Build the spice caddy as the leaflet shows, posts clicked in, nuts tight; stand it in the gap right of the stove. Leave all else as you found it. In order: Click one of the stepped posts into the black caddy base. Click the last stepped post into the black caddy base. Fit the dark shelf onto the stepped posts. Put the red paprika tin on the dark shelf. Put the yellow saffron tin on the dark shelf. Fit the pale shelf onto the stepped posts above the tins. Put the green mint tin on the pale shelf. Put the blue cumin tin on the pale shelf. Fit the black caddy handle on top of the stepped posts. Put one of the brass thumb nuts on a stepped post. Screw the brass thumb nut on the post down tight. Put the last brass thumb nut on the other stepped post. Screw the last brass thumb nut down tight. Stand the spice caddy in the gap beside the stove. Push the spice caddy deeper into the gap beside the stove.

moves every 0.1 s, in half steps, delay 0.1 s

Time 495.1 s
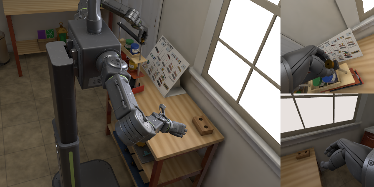C539 R576736476519571568596500473024t513521604i518558606m503558605r489558603l477560591e517664398 L529707630500600500430500428026t512481605i518441606m503442606r489441602l477441592e442653643

Lt501488497i499508498m500501499r500505500
Lt501485495i499509497m500502498
L498498500500502500500t501485496i499510497m500503499
L498498500500514500500t501484496i500512497m500505499r500502500l500502500
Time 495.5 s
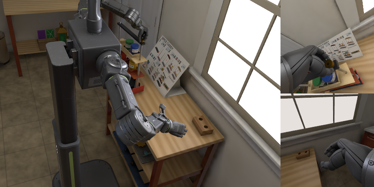C539 R576736476519571568596500473024t513521604i518558606m503558605r489558603l477560591e517664398 L529707630500600500430500428023t513479604i518442606m503443605r489447602l477445592e442653643

L498498500500528500500
L496500500500550500500
L496500500500572500500i499511497m501504499
L496500500498594500500t501486496i499510497m501503499
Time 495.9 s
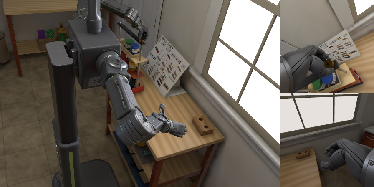C539 R576736476519571568596500473024t513521604i518558606m503558605r489558603l477560591e517664398 L529707630500600500421500438022t513478604i519443606m503444605r489449602l477447592e439655643

L496500500498612498500
L496500500498622498500i499511497
L498498500500624496500t501485496i499512497m500505499
L498498500500626496500t501483495i499514496m500506498
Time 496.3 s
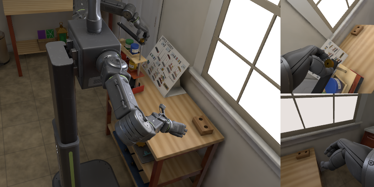C539 R576736476519571568596500473024t513521604i518558606m503558605r489558603l477560591e517664398 L528707629499600500400499493022t513478604i518442606m503443605r489449602l477447592e432659642

L498500500498626498500
L498500500498628498500e572472511
L498498500496626498500t501484495
L498498500498618498500
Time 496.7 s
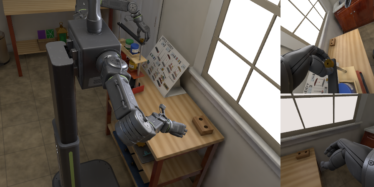C539 R576736476519571568596500473024t513521604i518558606m503558605r489558603l477560591e517663398 L528707630499600501426499567022t513477604i518442606m503443605r489449602l477447592e441656643

L498498498498600500500
L498498498498568500500
hold
Lt501489497i499510497m501503499
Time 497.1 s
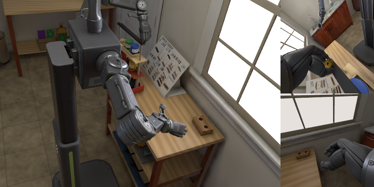C539 R576736476519571568596500473024t513521604i518558606m503558605r489558603l477560591e517663398 L529707630500600499469500595022t512478604i518442606m503443605r489449602l477447592e452654644

hold
Li499510498
Lt502485496i499511497m500504499
L496498500500496500500t501492499i500506499m500502500
L496498500500488500500t499500500i500500499m501500500
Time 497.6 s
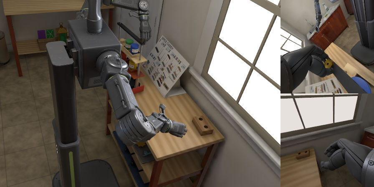C539 R576736476519571568596500473024t513521604i518558606m503558605r489558603l477560591e517663398 L529707630500600499472501596023t512478604i518442606m503443605r489449602l477447592e453654644

L498498500500470500500t500501500i500499500m500499500r500499500l500499500
L496500500500446500500t500502500i500499500m500498500r500498500l500498500
L496500500502420498500t501502500i500498500m500498500r500497500l500497500e436510497
L496500500502396498500t501503500i500498500m500497500r500496500l500496500
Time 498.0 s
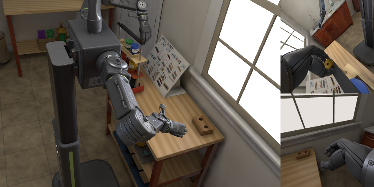C539 R576736476519571568596500473024t513521604i518558606m503558605r489558603l477560591e517663398 L529707630499600499454500589027t512480604i518440606m503441605r489448602l477446592e446655644

L498498498500380498500t500505500i500495500m500495500r500490500l500490500
L498498498498374498500t500504500i500495500m500495500r500490500l500489500
L498496496498372496500m500497500r500492500l500492500
L500496496498370496500i500500499
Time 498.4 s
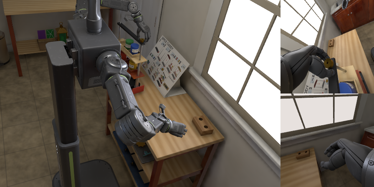C539 R576736476519571568596500473024t513521604i518558606m503558605r489558603l477560591e517663398 L528707630499600501413499549036t512484604i518435606m503436606r489439602l477437592e436657642

L500496496500370496500i500502500
L502496498500368496500
L502494500502374496500e546472509
L502494500502386496500
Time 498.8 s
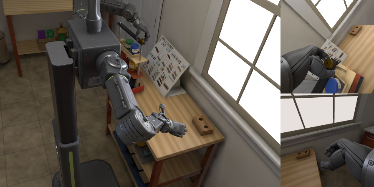C539 R576736476519571568596500473024t513521604i518558606m503558605r489558603l477560591e517663398 L528707630499600500403499477037t512485604i518436605m503435606r489435602l477434592e432659642

L502494502502412496500
L500498502502448498500
L498500500502476500500
hold
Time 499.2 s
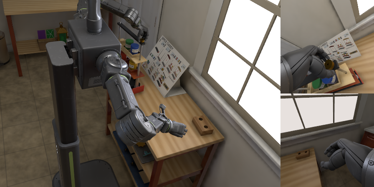C539 R576736476519571568596500473024t513521604i518558606m503558605r489558603l477560591e518663398 L529707630501600500428501431037t512486604i518436606m503435606r489435602l477434592e441654643

hold
L496498500
Lt500497500i500504500m500503500r500503500l500503500
Lt500495500i500506500m500506500r500505500l500505500
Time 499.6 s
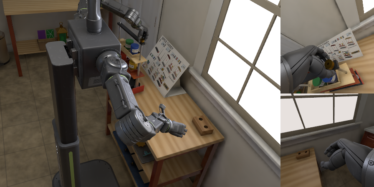C539 R576736476519571568596500473024t513521604i518558606m503558605r489558603l477560591e517663398 L529707630501600500430501428037t512486604i518436606m503435606r489435602l477434592e442654643

Lt500495500i500506500r500505500l500505500
Lt500495500i500505500m500506500r500505500l500505500
Lt500496500i500502500r500504500l500504500
Lt500498499i500503499m500501499r500505500l500505500
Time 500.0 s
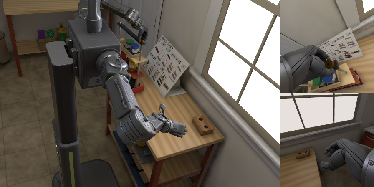C539 R576736476519571568596500473024t513521604i518558606m503558605r489558603l477560591e517663398 L529707630501600501430501428027t512481605i518442606m503442606r489441602l477439592e442654643

Lt501490498i499508498m500502499r500506500l500506500
Lt502484495i499511497m500504498
L498500500500502500500
L496500500500514500500t501484496i499512497m500504499r500502500l500502500
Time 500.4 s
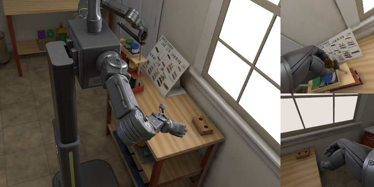C539 R576736476519571568596500473024t513521604i518558606m503558605r489558603l477560591e517663398 L529707630501600500430501428023t513479604i518442606m503443605r489447602l477446592e442654643

L498500500500528500500
L498498500500550500500
L496500500500572500500t501484496m501504499
L496500500498594500500t500486496
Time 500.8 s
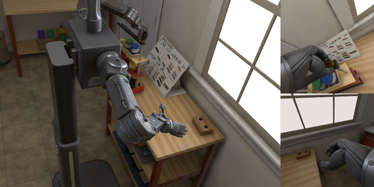C539 R576736476519571568596500473024t513521604i518558606m503558605r489558603l477560591e517663398 L529707629500600500421500438023t513478604i517442606m503444605r489449602l477448592e439655643

L496500500498610500500t500484496
L496500500498622498500t500484495i500513496
L498500500500626496500t501483495i500514496m500505498
L498500500500626496500t501484495i500513496
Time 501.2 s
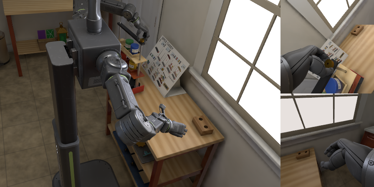C539 R576736476519571568596500473024t513521604i518558606m503558605r489558603l477560591e517663398 L528707629498600500400498493022t512478604i518442606m503443605r489449602l477448592e432659642

L498500500498626498500e552478509
L498498500498628498500
L498498500498626498500
L498498498498616498500t502482494i499515496m501506498e592476507
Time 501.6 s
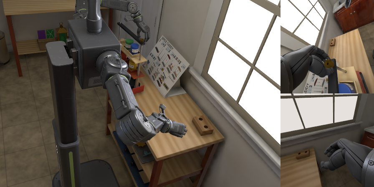C539 R576736476519571568596500473024t513521604i518558606m503558605r489558603l477560591e517663398 L528707630499600501420499560022t512478604i518442605m503443605r489449602l477448592e438657643

L498498498498600500500t502481494
L496498498498568500500
hold
L496498498500514500500t502488497i499510497m500504499
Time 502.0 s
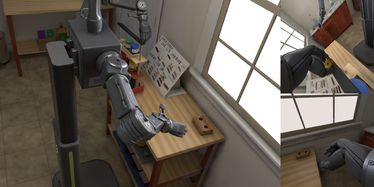C539 R576736476519571568596500473024t513521604i518558606m503558605r489558603l477560591e517663398 L529707630500600500467500594022t512478604i519443606m503443605r489449602l477448592e451653644

Lt502489497
hold
Lt502488497
L496498498500496500500t501494499i499505499m500502500
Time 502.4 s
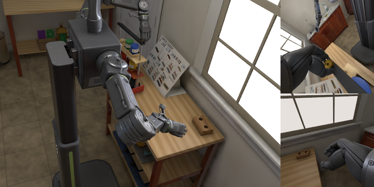C539 R576736476519571568596500473024t513521604i518558606m503558605r489558603l477560591e517663398 L529707630500600499473501596023t512479604i518443605m503443605r489449602l477448592e453653644

L496498500500488500500t500499500i500499500m500499500
L496498500500470500500t500501500r500499500l500499500
L496500500500446500500t500501500i500498500m500498500r500498500l500498500
L498500500500418500500t501502500i500498500m500498500r500497500l500497500
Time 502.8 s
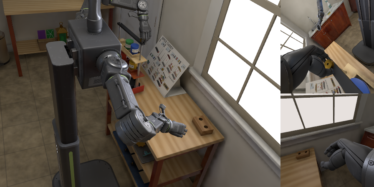C539 R576736476519571568596500473024t513521604i518558606m503558605r489558603l477560591e517663398 L528707630500600499463500593026t511480604i518441606m503442605r489449602l477447592e451654644

L498500500500396500500t501503500i500497500m500497500r500496500l500496500
L498498500500380498500t501506500i500495500m500494500r500490500l500490500
L498498498500374498500t500504500i500496500r500489500l500489500
L498496496500370496500t500503500i499498500m500498500
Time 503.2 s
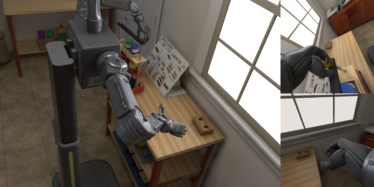C539 R576736476519571568596500473024t513521604i518558606m503558605r489558603l477560591e517663398 L528707630499600500418499557035t512484604i518437606m503437605r489441602l477440592e439656643

L500496496500370496500
L500496496500370496500t501500500
L502496498500370496500e520484502
L502494500500374496500
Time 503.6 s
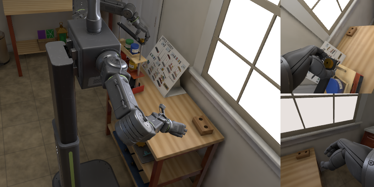C539 R576736476519571568596500473024t513521604i518558606m503558605r489558603l477560591e517663398 L528708629498600500401498487037t512486604i517436606m503436605r489435602l477434592e432659642

L502494502502386496500
L500496502502412496500e560466507
L498498502502448498500
L498498500
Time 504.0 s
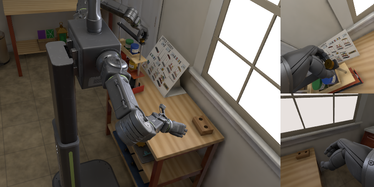C539 R576736476519571568596500473024t513521604i518558606m503558605r489558603l477560591e518663398 L529707629501600499426500433037t513486604i517436606m503436605r489435602l477434592e440655643

L496498500502492500500
hold
hold
hold
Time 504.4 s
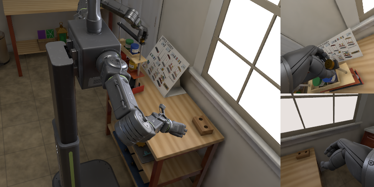C539 R576736476519571568596500473024t513521604i518558606m503558605r489558603l477560591e517664398 L528707630501600500430501428037t513486604i517436606m503436605r489435602l477434592e442653643

Lt500497500i500504500m500503500r500503500l500503500
Lt500495500i500506500m500505500r500505500l500505500
Li500506500m500505500r500505500
Lt500496500i500506500m500505500r500505500l500505500
Lt500496500i500501500m500504500r500504500l500504500
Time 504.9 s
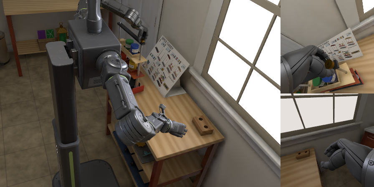C539 R576736476519571568596500473024t513521604i518558606m503558605r489558603l477560591e517664398 L529707630501600501430501428029t513482604i517440606m503440605r489440602l477438592e442653643

Lr500503500
Lt500497499i500506498r500505500l500505500
Lt501489497i500511497m501503498r500506500l500506500
L498498500500502500500t501484496i500513497m501504498
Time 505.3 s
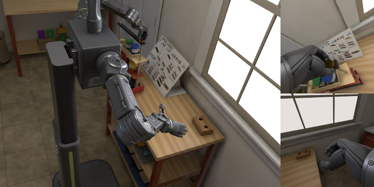C539 R576736476519571568596500473024t513521604i518558606m503558605r489558603l477560591e517664398 L528707630501600501430501428025t513480604i518441606m503443606r489444602l477443592e442653643

L498500500500514500500t501485496
L498500500500528500500t501484496m500504499
L496500500500550500500
L496500500500572500500
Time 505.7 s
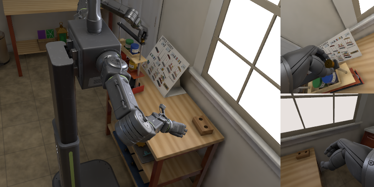C539 R576736476519571568596500473024t513521604i518558606m503558605r489558603l477560591e517664398 L529707630500600500426501433023t513479604i518442606m503444605r489449602l477447592e441654643

L496500500498594500500t501484495i499513496m500505498
L496500500498610500500t501483494i499514496
L496500500498622498500t501482494
L498500502500626498500t501481494i499515496m501506498
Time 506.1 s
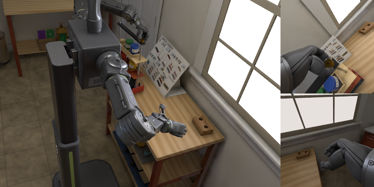C539 R576736476519571568596500473024t513521604i518558606m503558605r489558603l477560591e517664398 L528707630499600500401499484022t513478604i518442606m503444605r489449602l477448592e432659642

L500498502500626496500t501480493i499516495
L500500502498626496500t501481494e550474509
L500500502498628498500t501482495i499515496
L498498500498626498500t501483495i499514496
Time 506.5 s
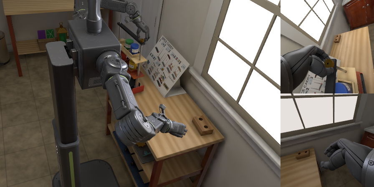C539 R576736476519571568596500473024t513521604i518558606m503558605r489558603l477560591e517664398 L529707630499600500415499553022t513477604i518442606m503444605r489449602l477448592e438656643

L498498500498616498500t501485496i499513497m500505499
L498498498498600500500t501486496i499512497
L496498498498568500500t501487497
Lt501489497i499511497m501504498
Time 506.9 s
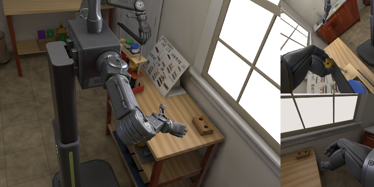C539 R576736476519571568596500473024t513521604i518558606m503558605r489558603l477560591e517663398 L529707630500600500458500591022t513478604i518442606m503444605r489449602l477448592e449653644

Lt501492498i499509498m501503499
L496500500500504500500t500495498i499507498m501502499
Lt500493498i499508498
Lt501488497i500511497m500504499
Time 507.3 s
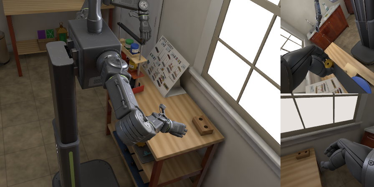C539 R576736476519571568596500473024t513521604i518558606m503558605r489558603l477560591e517663398 L529707630500600499472501596023t513479604i518442606m503444605r489449602l477448592e453653644

Lt502481494i500514496m500505498
L496498500500496500500t501490498i500507499m500503499
L496498500500488500500t500501500i499500500m501500500
L496498498500470500500t500502500i499499500m500499500r500499500l500499500
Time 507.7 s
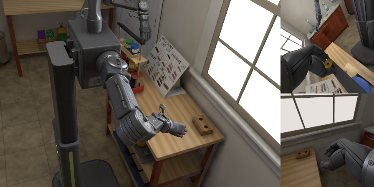C539 R576736476519571568596500473024t513521604i518558606m503558605r489558603l477560591e517663398 L529707630500600499471501596023t513478604i518442606m503444605r489449602l477448592e453653644

L496500498500446500500t500502500i499498500m500498500r500498500l500498500e456504499
L496500500500420500500t500502500i500498500m500498500r500497500l500497500
L496498500500396500500t500503500i500497500m500497500r500496500l500496500
L498498500500380500500t500504500i500496500m500494500r500491500l500491500
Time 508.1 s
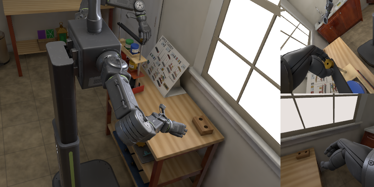C539 R576736476519571568596500473024t513521604i518558606m503558605r489558603l477560591e517663398 L529707630499600500442500582029t513481604i517439606m503441605r489447602l477445592e446654644

L498498498500374498500r500489500l500489500
L498496496500370496500
L500496496500370496500m500499500
L502496496500370496500i500501499
